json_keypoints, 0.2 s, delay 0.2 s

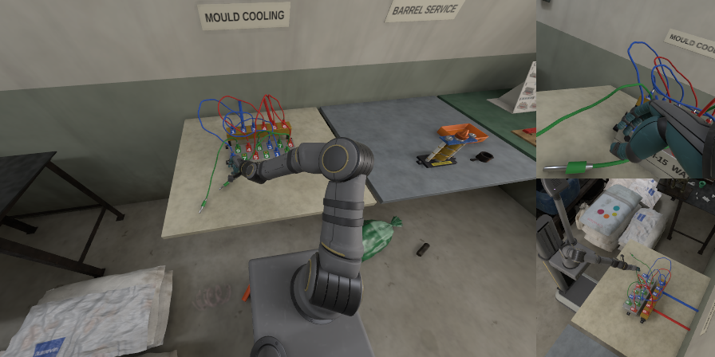R 558 227 81, 25 45 -86, 94 8 32, 21, tips 13 23 104, 20 56 105, 5 56 105. Base. Head -9 52. Camera 13 146 676, 62 -9 -78, -15 -99 0
{"arm": {"points": [527.1, 173.3, 184.1, 538.1, 225.1, 74.4, 577.0, 228.6, 87.8], "thumb": [12.5, 22.5, 104.5], "index": [20.1, 56.3, 105.4], "middle": [5.4, 56.5, 105.1]}, "base": [0.0, 0.0, 0.000], "head": [-0.149, 0.899]}

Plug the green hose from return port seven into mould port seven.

{"arm": {"points": [536.6, 202.0, 181.9, 531.2, 230.8, 63.7, 567.9, 247.8, 73.4], "thumb": [12.4, 22.7, 104.5], "middle": [5.4, 56.4, 105.8]}, "base": [0.3, 0.1, 0.000]}
